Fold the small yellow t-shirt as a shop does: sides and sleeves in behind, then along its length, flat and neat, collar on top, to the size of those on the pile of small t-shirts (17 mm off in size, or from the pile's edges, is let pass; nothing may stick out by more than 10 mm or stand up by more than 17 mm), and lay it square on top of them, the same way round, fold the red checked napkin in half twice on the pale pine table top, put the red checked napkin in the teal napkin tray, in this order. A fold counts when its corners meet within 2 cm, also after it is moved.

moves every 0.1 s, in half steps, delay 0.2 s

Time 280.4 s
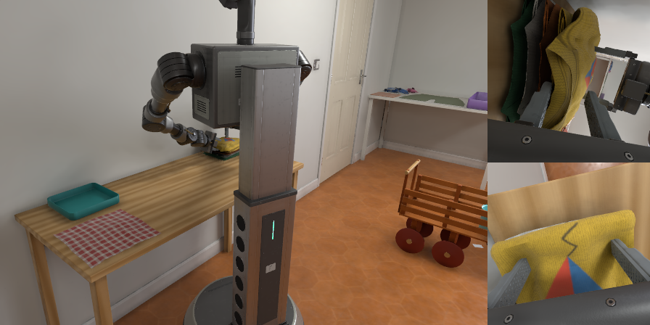C520 R491652752500600500579500439107e525599682 L470648721544541580525409532045e407587621

R495502496 L495502496
R495502496
R498502497 L498502497
R498502497
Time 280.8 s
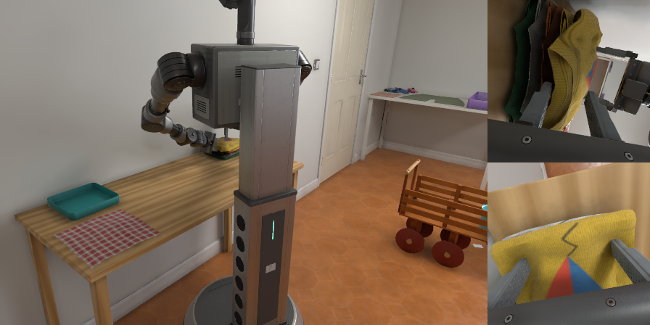C520 R490652751500600500579500439107e524599682 L469648720544541580525409532045e406587621

hold
hold
hold
hold
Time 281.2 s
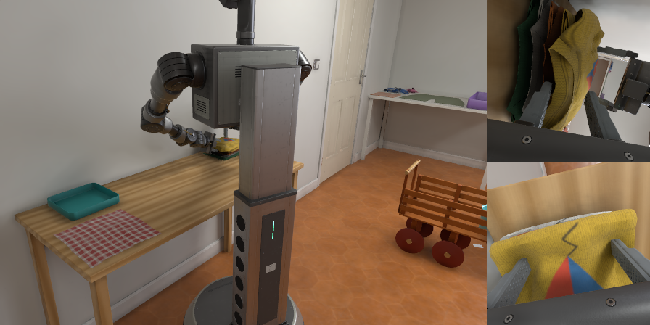C520 R490653751500600500579500439107e524599681 L469648719544541580525409532045e406587620

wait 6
L499500498
hold
hold
hold
R499500498 L499498503
L499496503
R497500499 L500494500498498501500
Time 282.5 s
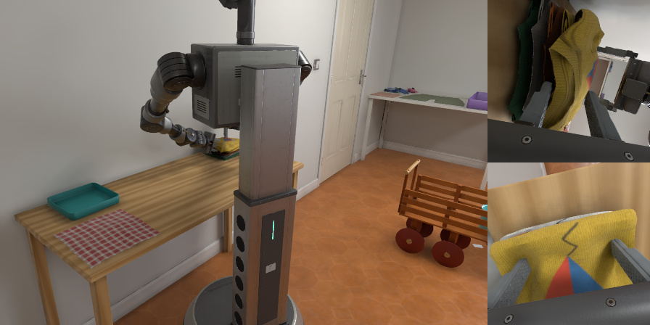C520 R490653751500600500579500439107e524599681 L468648719544541580525409532045e405587620

R497500499 L500492500e493486508
L500490500497500502500e492484511
R498500497 L501488502
L501488502497500502500
